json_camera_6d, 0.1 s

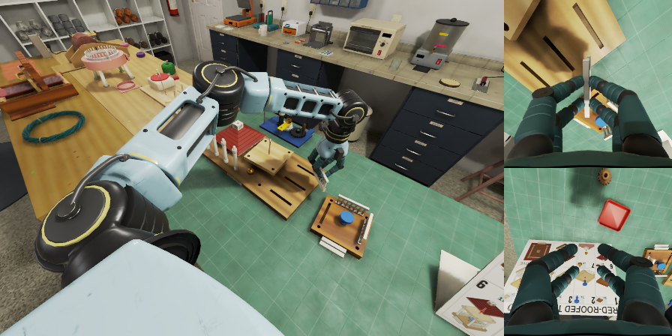R 491 253 137, 0 67 74, -83 -41 37, 26, tips 19 -22 131, 19 21 131, -19 22 131, -19 -21 131. L 227 6 623, 0 67 74, 99 -11 9, 2, tips 19 7 130, 19 -11 131, -19 -11 131, -19 8 130. Base. Camera 592, 0 -67 -74
{"right": {"position": [0.491, 0.253, 0.137], "rotation": [-0.554, 0.615, -0.561, -0.832, -0.410, 0.372], "gripper": 0.026, "thumb": [0.019, -0.022, 0.131], "index": [0.019, 0.021, 0.131], "middle": [-0.019, 0.022, 0.131], "ring": [-0.019, -0.021, 0.131]}, "left": {"position": [0.227, 0.006, 0.623], "rotation": [-0.139, -0.736, 0.662, 0.990, -0.107, 0.090], "gripper": 0.002, "thumb": [0.019, 0.007, 0.130], "index": [0.019, -0.011, 0.131], "middle": [-0.019, -0.011, 0.131], "ring": [-0.019, 0.008, 0.130]}, "base": [0.000, 0.000, 0.000]}

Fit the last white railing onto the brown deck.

{"right": {"position": [0.491, 0.253, 0.137], "rotation": [-0.554, 0.615, -0.561, -0.833, -0.410, 0.373], "gripper": 0.026, "thumb": [0.019, -0.021, 0.131], "index": [0.019, 0.021, 0.131], "middle": [-0.019, 0.021, 0.131], "ring": [-0.019, -0.021, 0.131]}, "left": {"position": [0.230, 0.023, 0.600], "rotation": [0.070, -0.735, 0.674, 0.998, 0.049, -0.050], "gripper": 0.000, "thumb": [0.019, -0.008, 0.123], "index": [0.019, 0.012, 0.119], "middle": [-0.019, 0.013, 0.118], "ring": [-0.019, -0.013, 0.119]}, "base": [0.000, 0.000, 0.000]}
